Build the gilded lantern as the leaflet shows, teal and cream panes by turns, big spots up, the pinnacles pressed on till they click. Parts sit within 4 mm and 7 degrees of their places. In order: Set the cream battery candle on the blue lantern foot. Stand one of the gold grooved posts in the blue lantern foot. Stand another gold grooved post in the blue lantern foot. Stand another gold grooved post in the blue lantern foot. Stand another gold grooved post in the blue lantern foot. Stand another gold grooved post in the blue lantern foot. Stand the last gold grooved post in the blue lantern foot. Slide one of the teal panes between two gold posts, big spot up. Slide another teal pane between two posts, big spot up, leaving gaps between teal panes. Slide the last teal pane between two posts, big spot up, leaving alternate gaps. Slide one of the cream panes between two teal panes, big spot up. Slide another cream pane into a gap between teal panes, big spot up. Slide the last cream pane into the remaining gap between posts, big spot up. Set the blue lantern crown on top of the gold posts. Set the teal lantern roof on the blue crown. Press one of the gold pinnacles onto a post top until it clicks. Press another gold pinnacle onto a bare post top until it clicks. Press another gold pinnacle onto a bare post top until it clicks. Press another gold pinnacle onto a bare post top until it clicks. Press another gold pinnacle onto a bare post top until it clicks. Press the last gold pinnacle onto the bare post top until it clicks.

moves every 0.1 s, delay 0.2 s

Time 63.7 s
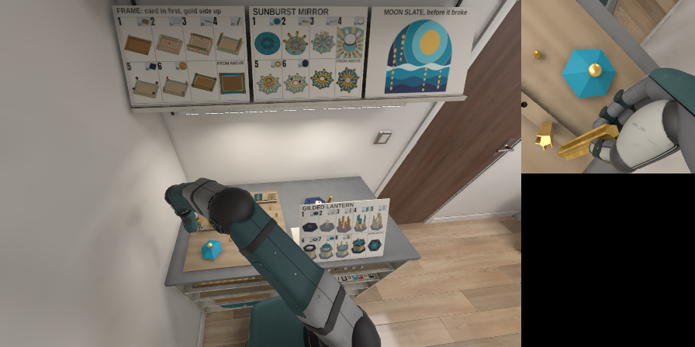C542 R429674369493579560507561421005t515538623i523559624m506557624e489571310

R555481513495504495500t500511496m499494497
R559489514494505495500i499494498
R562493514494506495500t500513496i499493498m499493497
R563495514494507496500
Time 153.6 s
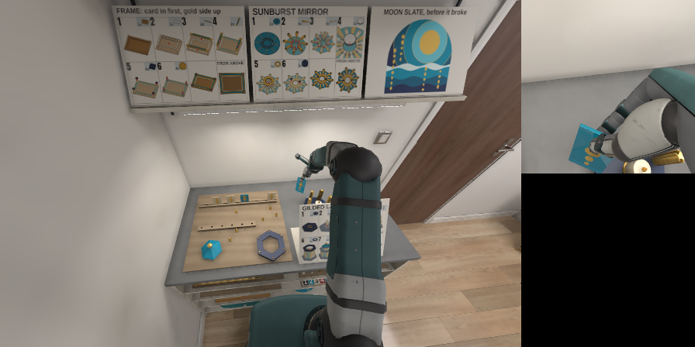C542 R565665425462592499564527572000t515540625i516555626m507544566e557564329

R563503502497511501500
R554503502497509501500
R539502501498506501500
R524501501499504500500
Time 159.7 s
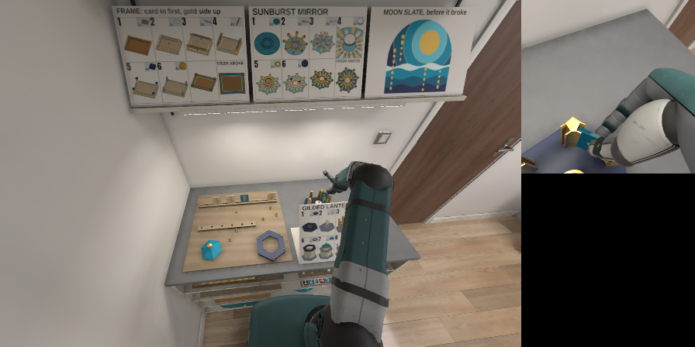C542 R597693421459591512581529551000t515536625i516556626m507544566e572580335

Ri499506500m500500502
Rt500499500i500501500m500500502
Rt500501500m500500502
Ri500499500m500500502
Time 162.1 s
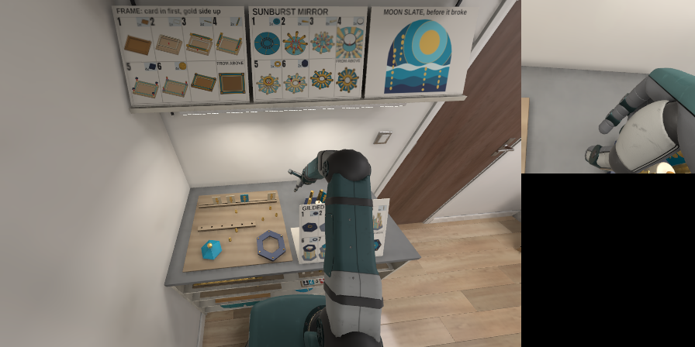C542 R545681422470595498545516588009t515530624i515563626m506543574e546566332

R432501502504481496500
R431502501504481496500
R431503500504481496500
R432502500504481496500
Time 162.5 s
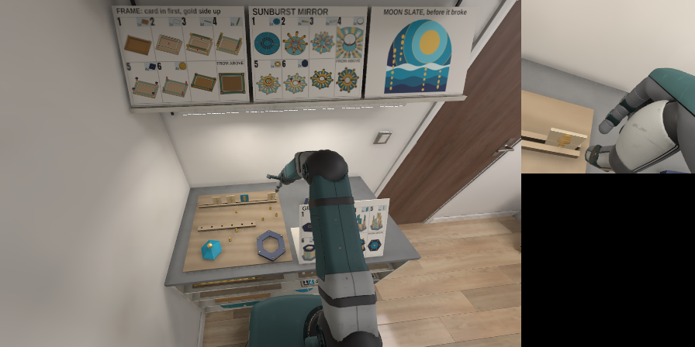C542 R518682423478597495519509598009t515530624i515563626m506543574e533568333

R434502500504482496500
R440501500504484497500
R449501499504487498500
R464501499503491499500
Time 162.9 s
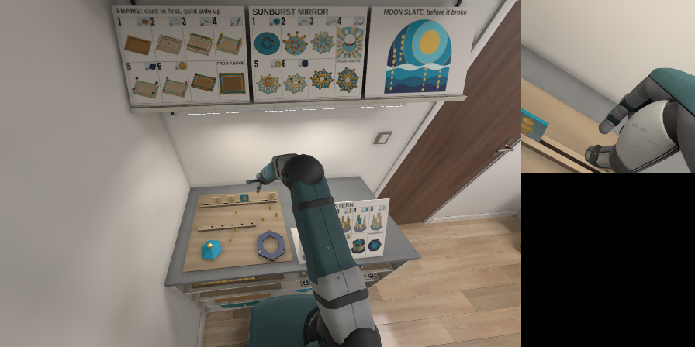C542 R490683423485599495492503600009t515530624i515563626m506543574e522573333

R477501499502494499500
R489500500
hold
hold
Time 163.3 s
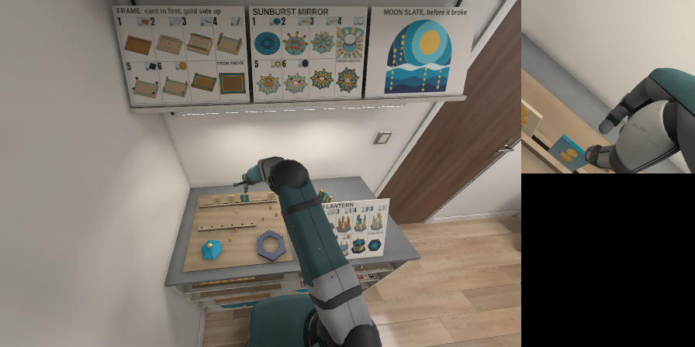C542 R477683423488599497480500598009t515530624i515563626m506543574e517576333

hold
R500504499
R500509499
R500517499
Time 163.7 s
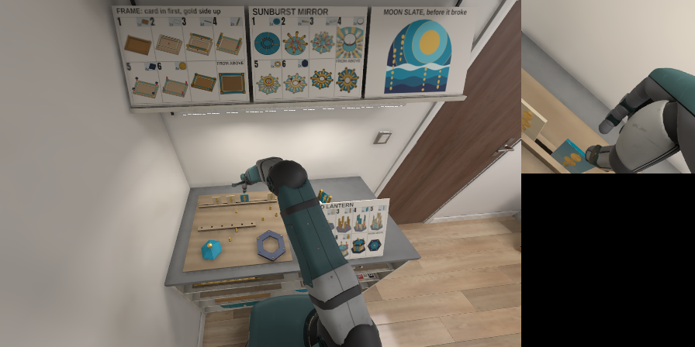C542 R477684423488599498480500598009t515530624i515563626m506543574e517576333

R500522500
R500524500
R500522500t500505500i500495500
R500516500
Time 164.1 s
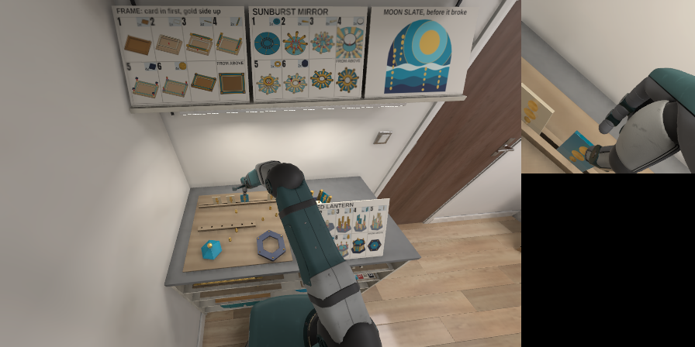C542 R477692423488599497480500598009t515530624i515563626m506543574e516581336

R500510500t500505500i501495500
Rt500502499i500497499
Rt500505498i501494498m500500498
Rt500502499i500498499m501500500
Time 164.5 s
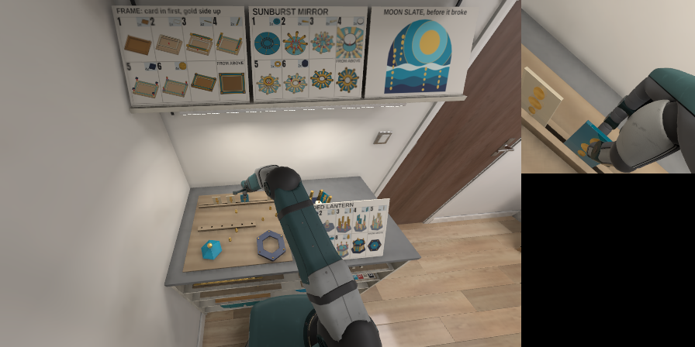C542 R477697423488599497480500598001t515535624i516558625m506543574e515584337

Rt500504499i500496499m500500498
Rt500501501i500504501m500500501
hold
Rt500499500i500499500
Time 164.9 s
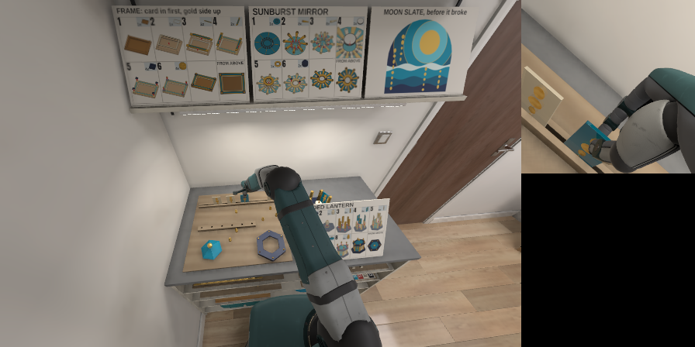C542 R477697423488599498480500598000t515538623i516555625m506543573e515584337

Rt500502499i500495499m500500497
hold
Rt500501501i500499501m500500501
Rt500501500i500500499m500500502
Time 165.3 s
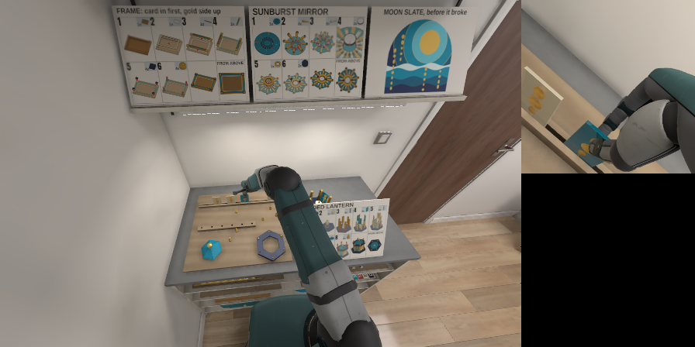C542 R477697423488599498480500598000t515538623i516555625m506543571e515584337

Rt500503499i500498499m500500499
Rt501505498i501496498m500500497
hold
Rt500504499m500500497
Rm500500497
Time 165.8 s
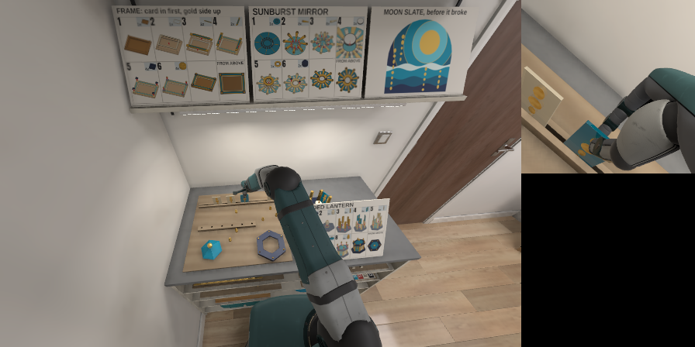C542 R477697423488599498480500598000t516539623i517555625m506543570e515584337

Ri500496499m500500497
hold
R500497500
R501492500
R502483500
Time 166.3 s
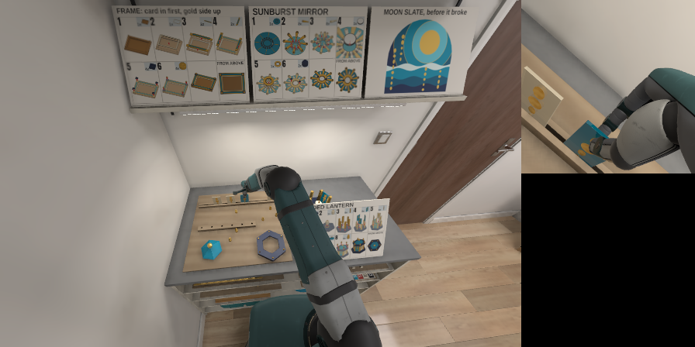C542 R477696423488599498480500598000t515539624i516555625m506544567e515584337

R505476499499502501500
R515473499496508503500
R529473499493514505500
R546477498489522507500
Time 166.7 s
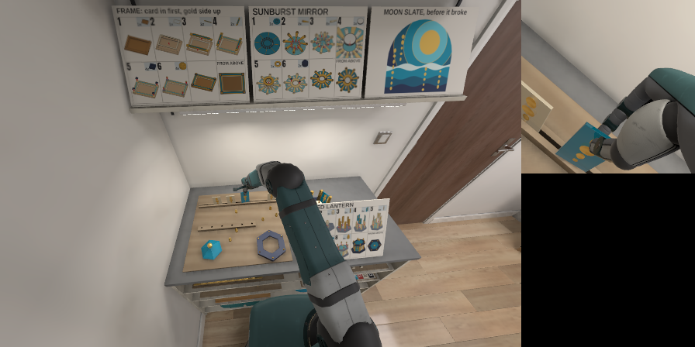C542 R480688423486599496485502599000t515539624i516554625m506544567e518577335

R560480497486529509500
R567483497485533510500
R571485496485536510500
R573487496486537510500
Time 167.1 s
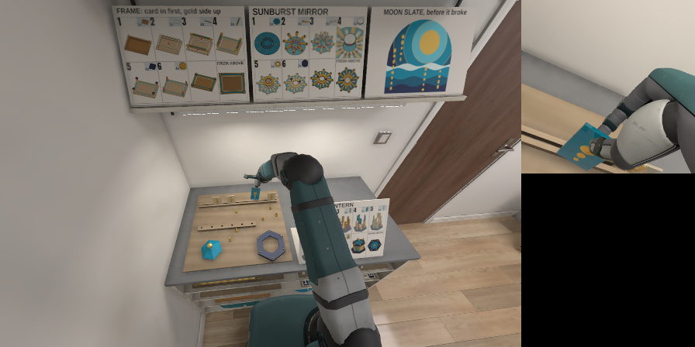C542 R501679421470595488522519596000t515539624i516554625m506544567e528569332

R574488495486538509500
R574491495486539509500
R574494494487540508500
R574496494488540508500
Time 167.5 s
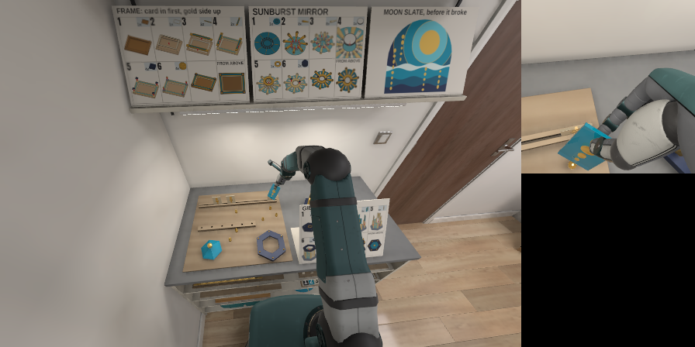C542 R530673419451587491563542565000t515539624i516554625m506544567e541565331

R574496493488540507500
R574497493488541507500
R572497493488540506500
R565498494489537505500
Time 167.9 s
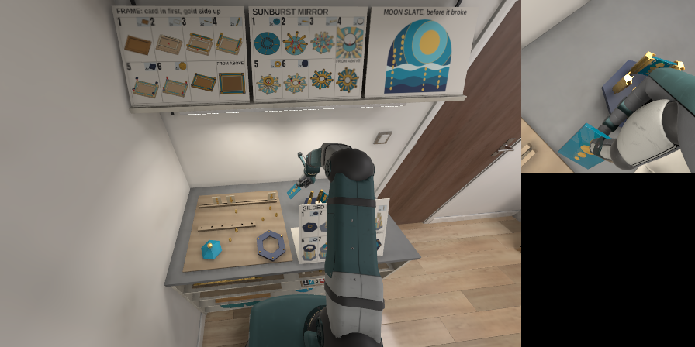C542 R559671417442581509581557512000t515539624i516554625m506544567e554566331

R556498494490532504500
R540499496493522502500
R525499498496514501500
R511499499
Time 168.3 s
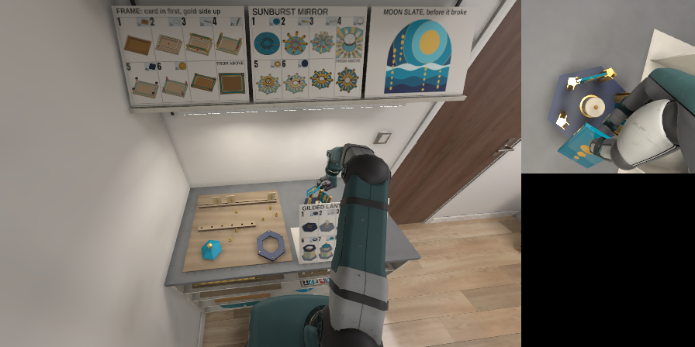C542 R583670415445580524573560468000t515539624i516554625m506544567e565571332

R503500500499502500500
hold
hold
R499503500498503500500t502504499m500501499
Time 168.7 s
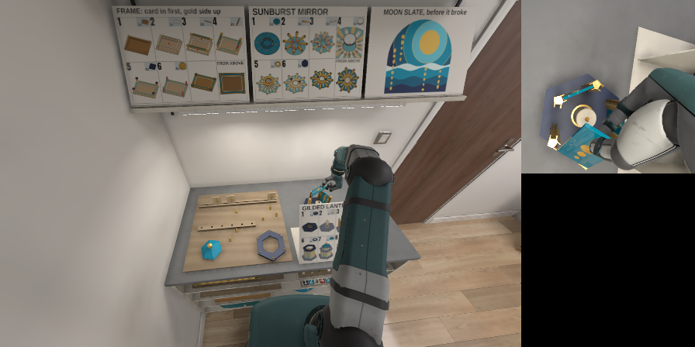C542 R586670415446580526571560462000t515539624i516554625m506544567e566573333

R498506500496505501500
R499507501497504501500
R500506501
R500505500
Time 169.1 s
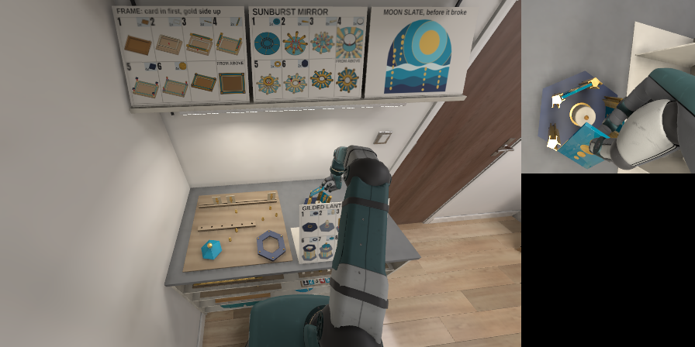C542 R585673415447580526568559457000t516539624i516554625m506544566e566575334

R500505500500500500500
R501504502
R502502504501500500500
R500502499505500498500
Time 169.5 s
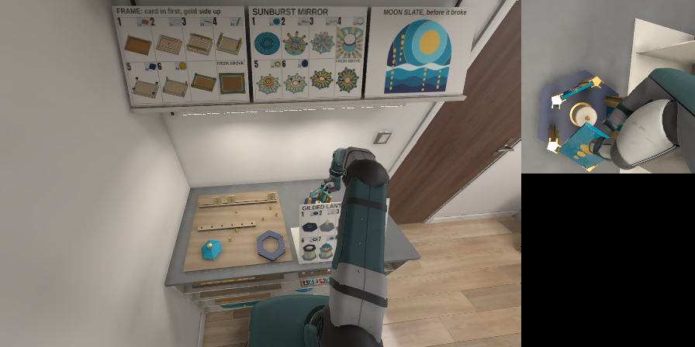C542 R585674415447580526568559457000t516539624i516554625m506545566e567577335

R498503494509500497500
R497503493507500498500
R497503496
R495501501
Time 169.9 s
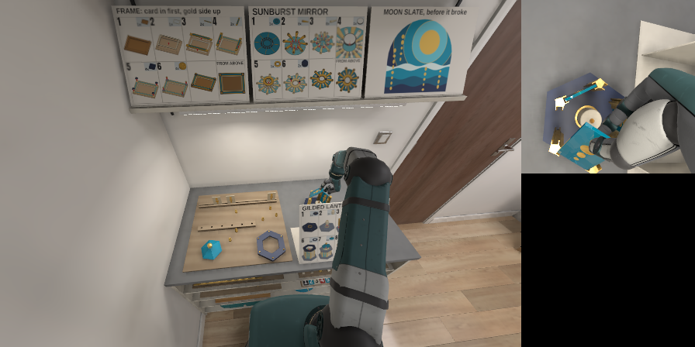C542 R585675415449579533570561462000t516539624i516554625m506545566e566572333

R491498503
R487496505
R484495506
R484497507
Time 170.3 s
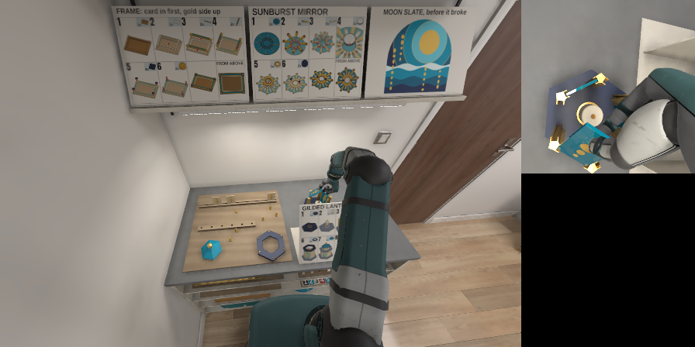C542 R582674415449579533570561462000t516539624i516554625m506545566e564571333

R484498506
R485500505
R487501505
R488503505
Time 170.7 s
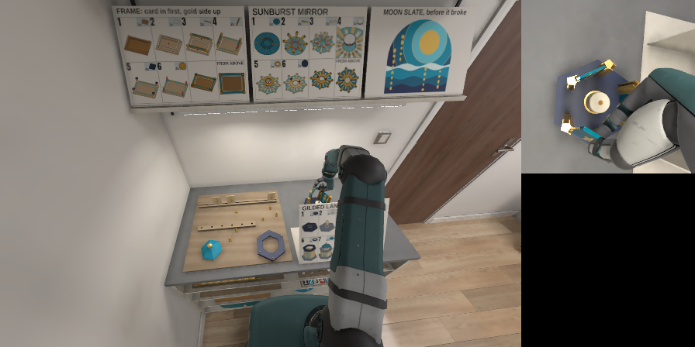C542 R575673418449579533570561462000t516537624i516554625m506545566e561571333

R489504505
R492503503
hold
hold
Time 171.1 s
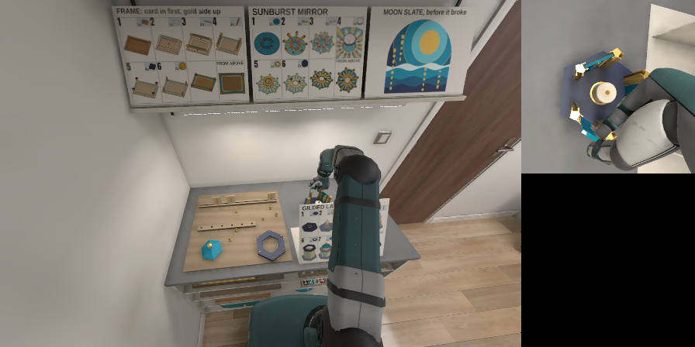C542 R571674419449579533570561462001t515535625i516556625m506545566e559572334

hold
R499507500t501509498i501496499
R500514499
R501520499
R502523499
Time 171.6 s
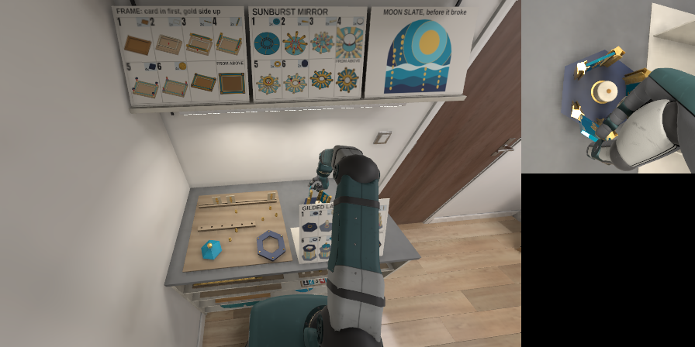C542 R571676419449579533570561462001t515535625i516556625m506545566e559573335

R503526498
R504526498
R505524498
R505519498
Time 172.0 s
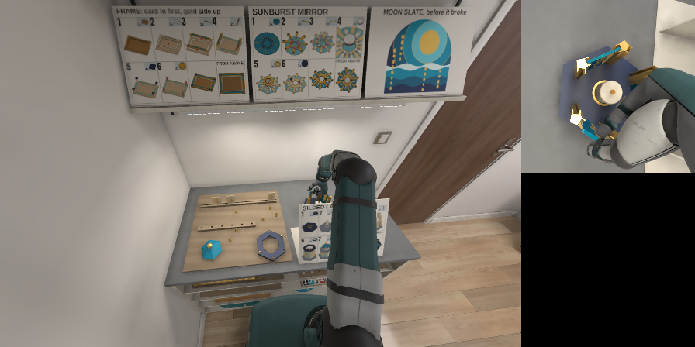C542 R573687419449579533570561462000t515536625i517557626m506545566e561578338

R503514498
R501508499
R500504500
hold
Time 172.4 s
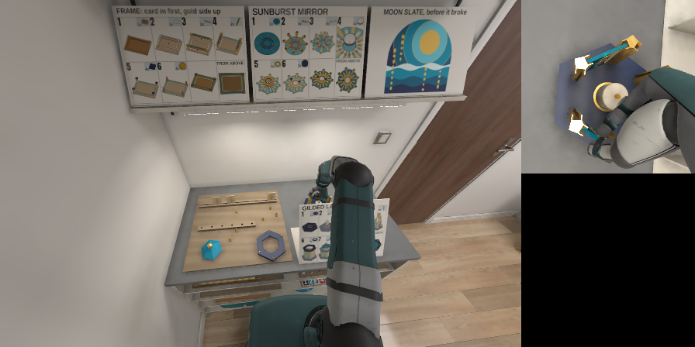C542 R574693418449579533570561462000t515537625i517556625m506545566e562582339

R500502500
hold
R500500500
hold
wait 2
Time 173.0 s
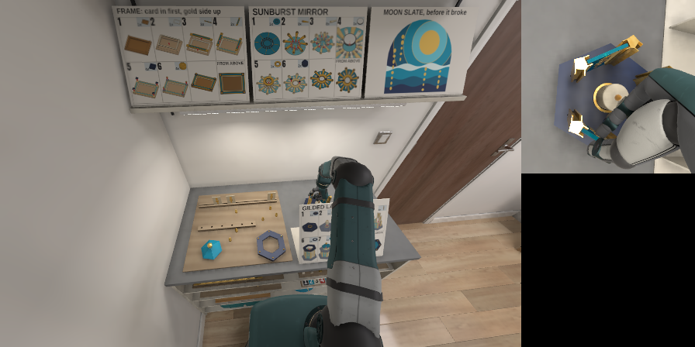C542 R574693418449579533570561462000t515536625i517556625m506545566e562582339

R500500500
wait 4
Rt500503499i500498500
Rt500499500i500501500
Rt500497500i500502500
Rt500496500i499505500
Rt500493500i499509500m500500502
Rm500501503
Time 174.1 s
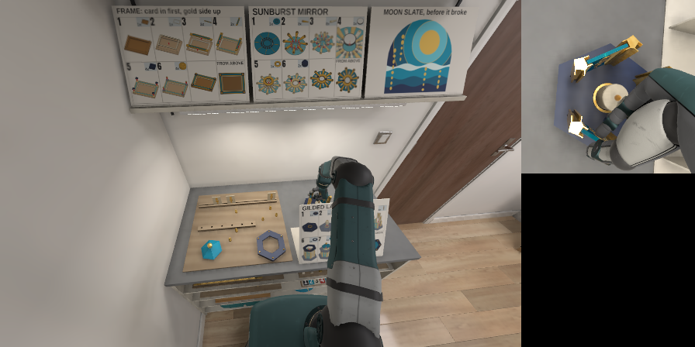C542 R574693418449579533570561462003t515533625i516558625m506544566e562582339

Rt500497500i499504500m500501504
Rt500500499m500500502
Rm500500502
Rm500500502
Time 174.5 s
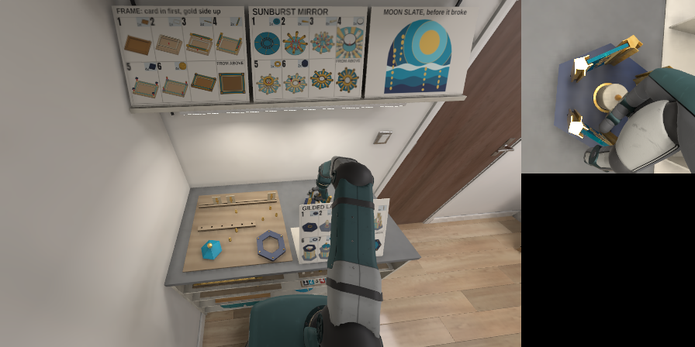C542 R574693418449579533570561462012t515529625i515565626m506545570e562582339

hold
Rm500500502
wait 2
R500498500m500499501
R499494500
R497487500501497500500m500499501
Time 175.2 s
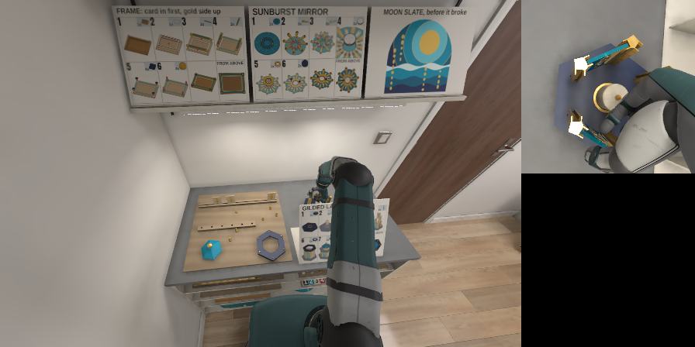C542 R574693418449579533570561462011t515529624i515565626m506545573e562581339

R494480501502493499500i500499500m500499501
R487475503504484498500t501504499i501495499m500500499
R480476505506475497500t500499500i500499500m500500501
R473483506508467495500t500503499i500496499m500500499
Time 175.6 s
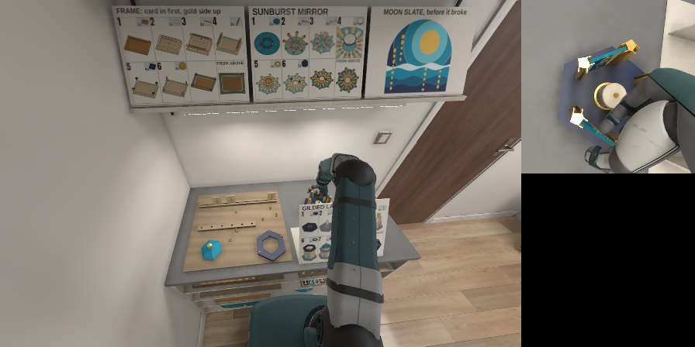C542 R571685418446579529574561472009t515530624i515563625m507543574e560576337

R468490507509462494500t500499500i500502500m500500501
R465496508509459492500i500501500
R464499508509459491500t500499501
R463501507510458490500
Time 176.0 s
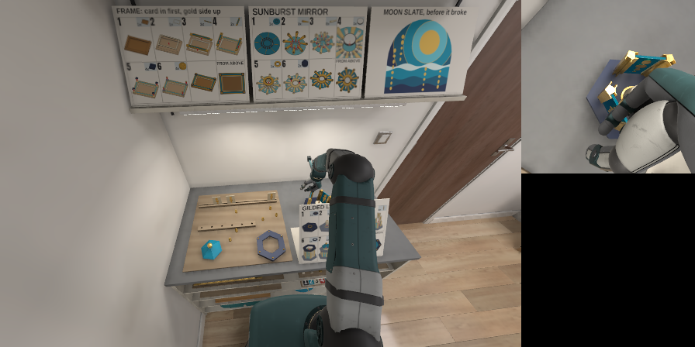C542 R559680421443582509581554522008t515531624i516562625m507544574e555571335

R462501507510459488500
R462501507510459488500
R462502506510460487500
R462502506511460486500
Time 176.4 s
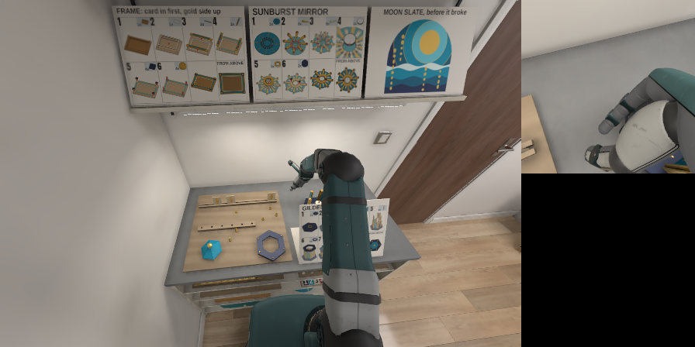C542 R544681423458590490559536572009t515530624i516563625m507544574e548570335

R462501505511461485500
R461502504511461484500
R461502503512462483500
R465502503511466484500
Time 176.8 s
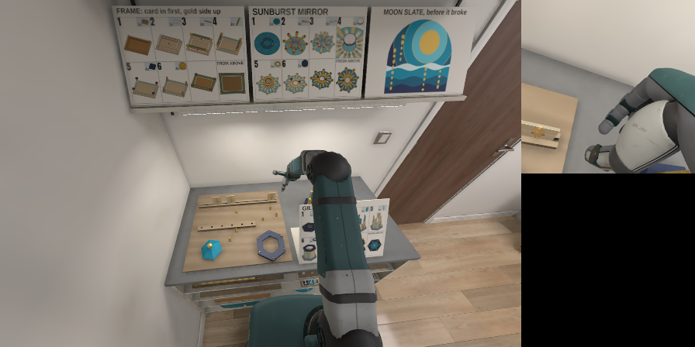C542 R530682425486598488514514598009t515530624i516563625m507544574e540570335

R471501502510472486500
R479502501507480490500
R486501500505488494500
R493501500502495497500
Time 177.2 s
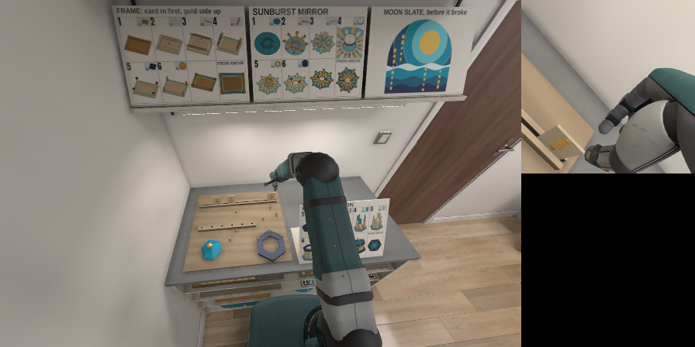C542 R519683427509600501474501597009t515530624i516563625m507544574e534571335

hold
R499500500500500500500
hold
R500500499
R501504499
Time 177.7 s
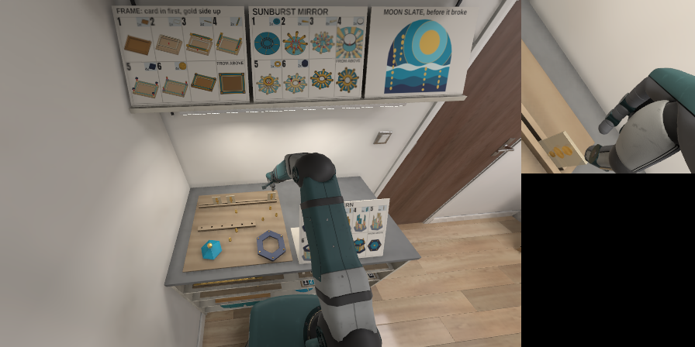C542 R517683427512599504470500595009t515530624i516563625m507544574e533571334

R501509500
R500516500
R500522500
R500524500
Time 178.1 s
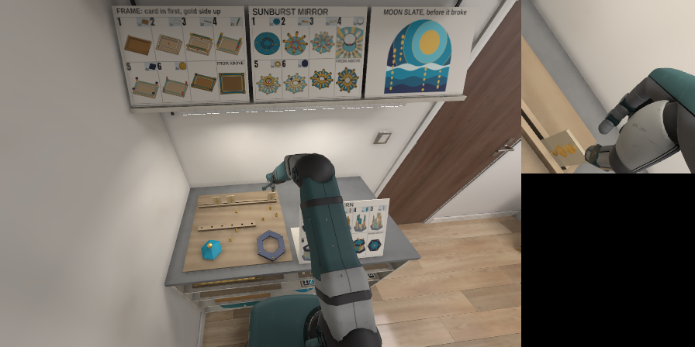C542 R517687427512599504470500595009t515530624i516563625m507544574e533573336

R500522500t500506500i500496500
R500515500
R500510499i500496500
Rt500502499
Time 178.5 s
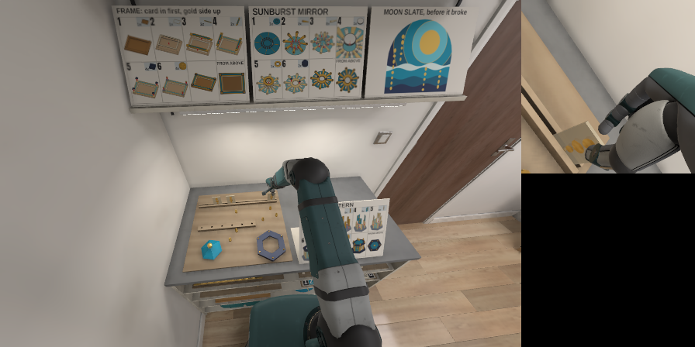C542 R517695427512599504470500595004t515534625i516560625m507544574e532578339

Rt500505499i501495499m500500497
R500500500t500502499i500499499m499500500
Rt500504499i500497499m500500498
Rt500502501i500498501m500500502
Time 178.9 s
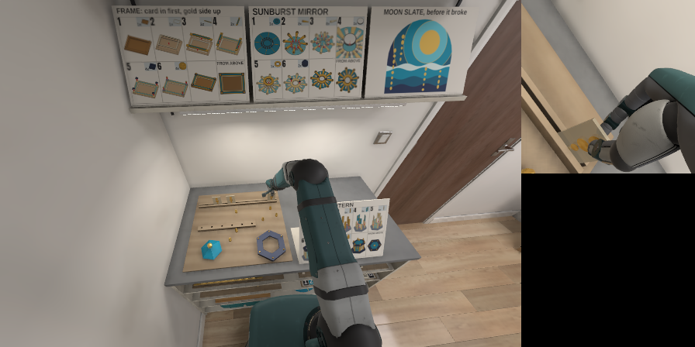C542 R517697427512599504470500595000t516538624i516557624m506544573e532579339

Ri500499501
Rt500499500i500501500m500500501
Rt500502498i500498498m500500497
hold
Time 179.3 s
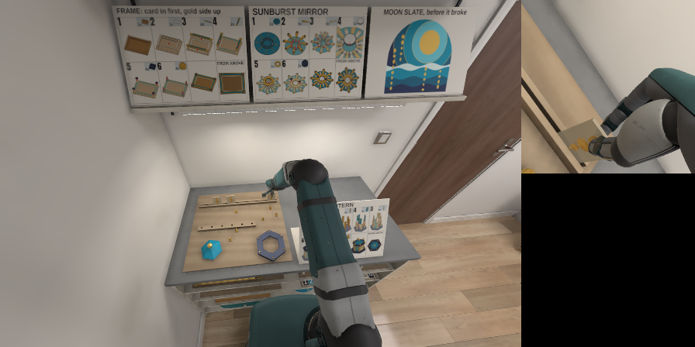C542 R517697427512599504470500595000t515539625i516556626m506544574e532579339

Rt500506499i501495499m500500497
Rm500500497
Rm500500497
Rt500504499m500500497
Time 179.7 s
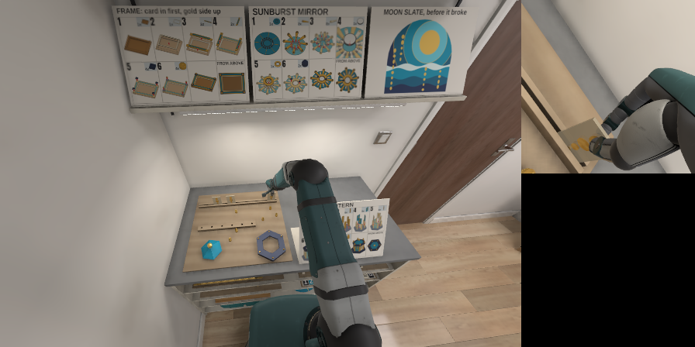C542 R517697427512599504470500595000t516540624i516556625m506544570e532579339

Rm500500497
R500498500
R500495500
R500489500
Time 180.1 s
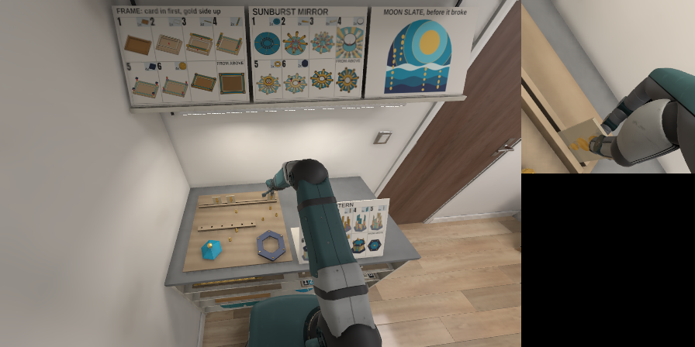C542 R517696427512599504470500595000t516540624i516556625m507544567e532579339

R501483500
R505477500
R513472500499501499500
R525470501499502498500
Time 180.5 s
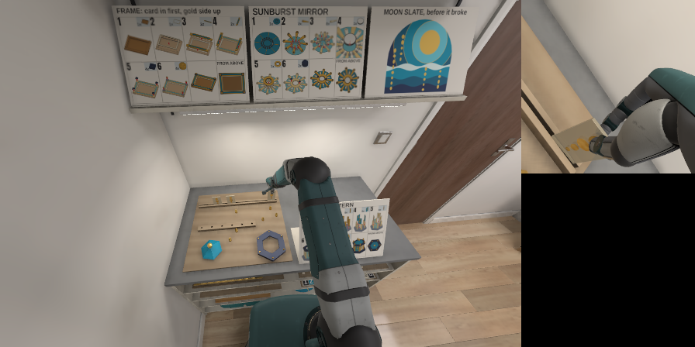C542 R518690427512599504470500595000t515540624i516555625m507544567e533575337

R538472502499503498500
R548473502498505497500
R555474502498505497500
R558475502498505496500
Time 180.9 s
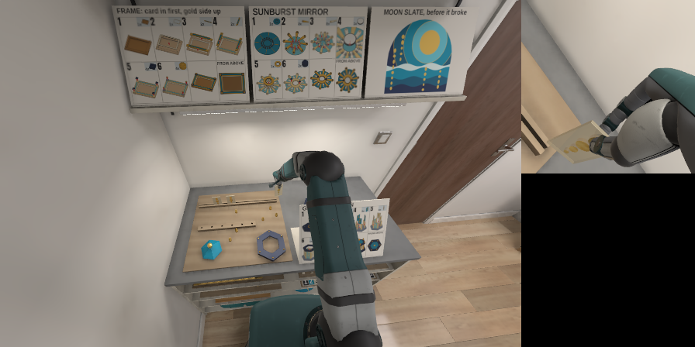C542 R532678427515599502474502597000t515540624i516555625m507544566e539567333

R560475503498505496500
R561478503498505496500
R562483502498505496500
R558489502498505497500
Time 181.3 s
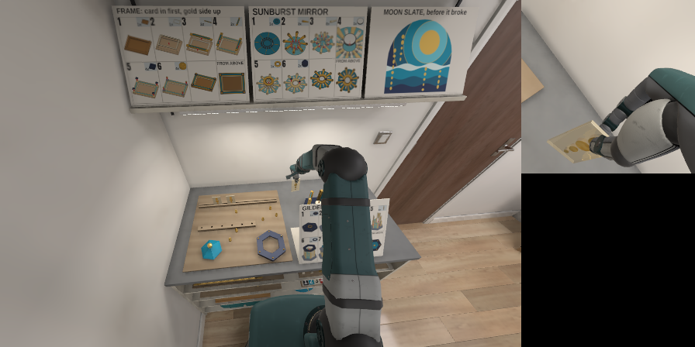C542 R556668428520598498482506598000t515540624i516555625m507544566e549563330

R551496502498504497500
R540501501498503498500
R528503500
R516502500500501499500
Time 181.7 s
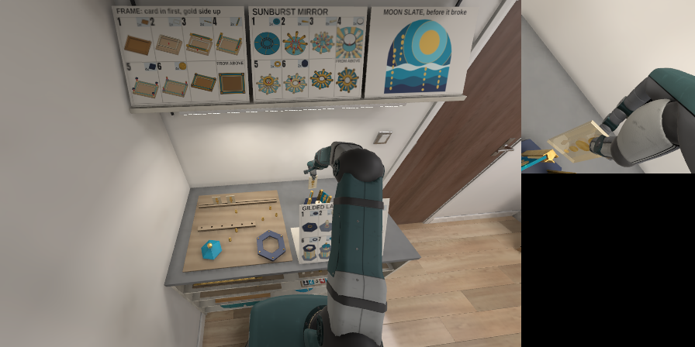C542 R577665428523597493488510599000t515540624i516555625m507544566e557565330

hold
hold
Rt502504499
hold
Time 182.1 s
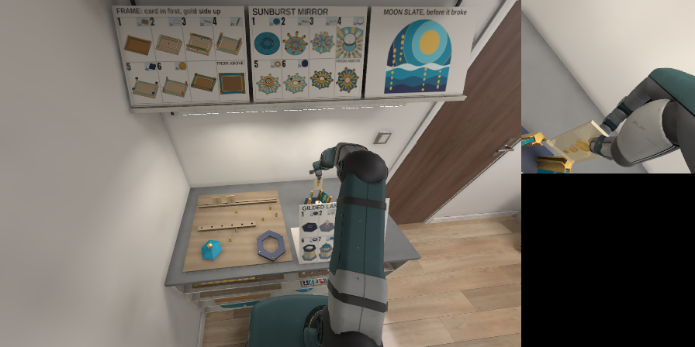C542 R581666428524597493489510599000t515540624i516555625m507544566e559566330

R501501500
R501503499502501500500
R501504498503501500500
R501504497504502500500
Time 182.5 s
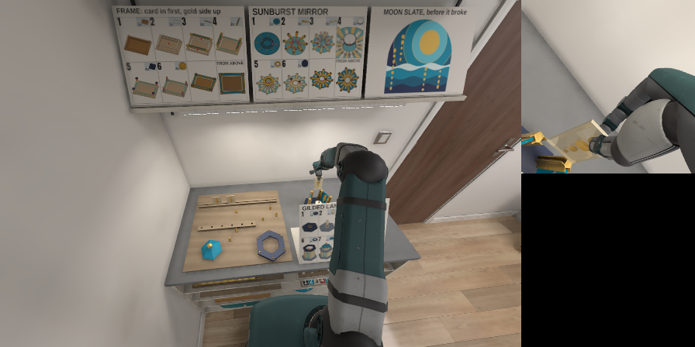C542 R582667428524597494489509599000t516540624i517555625m507544566e559566330

R501504498
R500505499
R500505500
R500506500
